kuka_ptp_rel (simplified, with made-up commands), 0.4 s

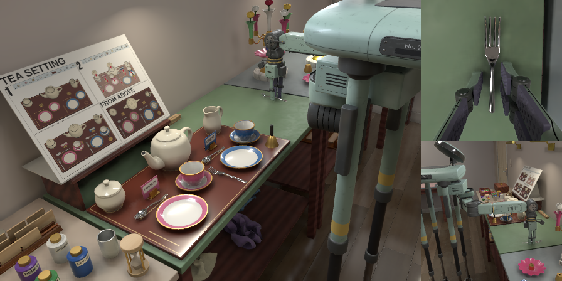R joints 79 100 -91 82 -80 90 1, 692 -354 18, 1 0 -100, 5 -100 0, 24. Torso joints 544. Base. Camera -219 843 643, 66 -57 -49, -69 -72 -9

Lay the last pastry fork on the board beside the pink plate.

PTP_REL {A1 0.01, A2 0.00, A3 -0.04, A4 0.12, A5 -0.12, A6 -0.10, A7 0.07}
GRIP(13.9)
